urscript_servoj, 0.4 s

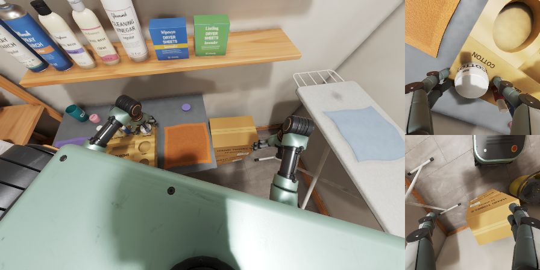R joints 6 0 109 0 -115 -90, 432 -237 92, 0 0 -100, 0 100 0, 126, tips 0 -75 146, 12 74 147, -12 74 147. L joints -9 40 110 31 -93 -24, 399 426 71, 10 14 -98, -81 59 0, 79, tips 0 48 146, 12 -49 147, -12 -46 147. Torso joints 706. Base. Camera 114 18 728, 44 12 -89, 26 -97 0
servoj([0.1033, -0.0004, 1.9065, -0.0014, -2.0100, -1.5712]) # right
rq_move(0) # right
set_thumb([0.000, -0.075, 0.146]) # right
set_index([0.012, 0.074, 0.147]) # right
set_middle([-0.012, 0.074, 0.147]) # right
servoj([-0.1571, 0.7039, 1.9256, 0.5375, -1.6168, -0.4110]) # left
rq_move(96) # left
set_thumb([0.000, 0.048, 0.146]) # left
set_index([0.012, -0.049, 0.147]) # left
set_middle([-0.012, -0.046, 0.147]) # left
set_torso([0.706])
set_base([0.000, 0.000, 0.0000])

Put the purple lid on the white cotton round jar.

servoj([-0.1816, 0.7512, 2.0522, 0.5810, -1.6902, -0.3245]) # left
set_index([0.012, -0.048, 0.147]) # left
set_middle([-0.012, -0.047, 0.147]) # left
set_base([0.000, 0.000, -0.0001])
